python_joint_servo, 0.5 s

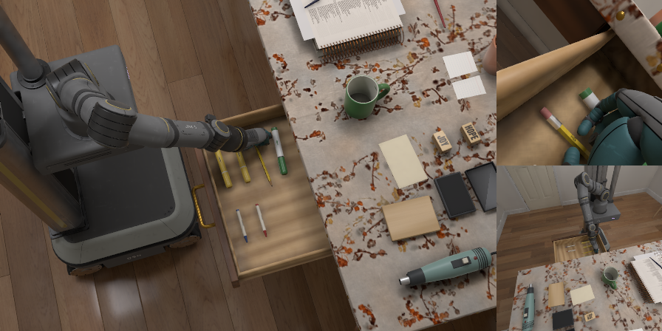R joints 72 50 43 118 -154 5 101, 458 -163 637, 2 0 -100, 100 7 2, 9, tips 15 24 90, 15 54 91, 5 37 62. Torso joints 391. Camera 307 -861 2372, 6 35 -94, 96 -27 -4
arm.servo_j([1.264, 0.878, 0.752, 2.060, -2.696, 0.096, 1.765])
arm.gripper.move(0.009)
arm.move_thumb(0.015, 0.024, 0.090)
arm.move_index(0.015, 0.054, 0.091)
arm.move_middle(0.005, 0.037, 0.062)
torso.move(0.391)

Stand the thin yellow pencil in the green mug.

arm.servo_j([1.265, 0.885, 0.752, 2.060, -2.698, 0.101, 1.763])
arm.gripper.move(0.001)
arm.move_thumb(0.014, 0.028, 0.091)
arm.move_index(0.015, 0.047, 0.091)
arm.move_middle(0.005, 0.037, 0.063)
